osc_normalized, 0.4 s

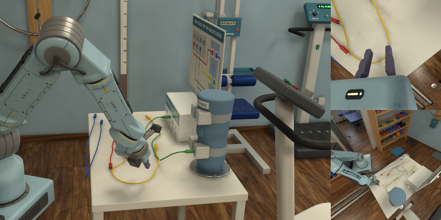R 267 -384 63, 57 -11 -82, -21 -98 -1, 31. Base. Camera -817 -719 673, 91 23 -35, 26 -96 4

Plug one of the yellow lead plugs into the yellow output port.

[0.366, 0.014, 0.159, -0.009, -0.089, 0.193, 0.13, 0.000, 0.000, 0.000]
